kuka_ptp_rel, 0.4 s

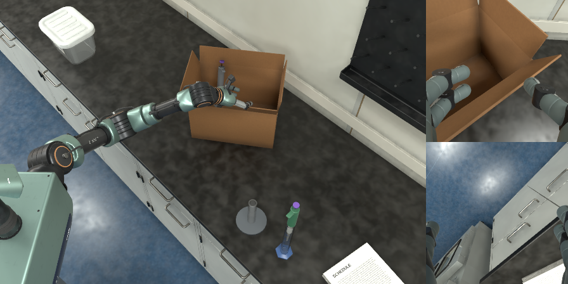R joints 58 0 58 0 -116 -90, 657 -236 263, 0 0 -100, 0 100 0, 126, tips 0 -75 146, 12 74 147, -12 74 147. L joints 29 50 85 20 -74 127, 626 646 340, 58 50 -65, 68 -74 4, 59, tips 0 39 146, 12 -38 146, -12 -38 147. Torso joints 787. Camera 606 -417 1594, -5 57 -82, 100 4 -4

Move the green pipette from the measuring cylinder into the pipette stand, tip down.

R: PTP_REL {A1 -0.06, A2 -0.02, A3 0.16, A4 -0.02, A5 -0.08, A6 0.01}
L: PTP_REL {A1 2.08, A2 -8.91, A3 9.23, A4 -0.50, A5 -3.37, A6 -8.94}
L: GRIP(59.6)
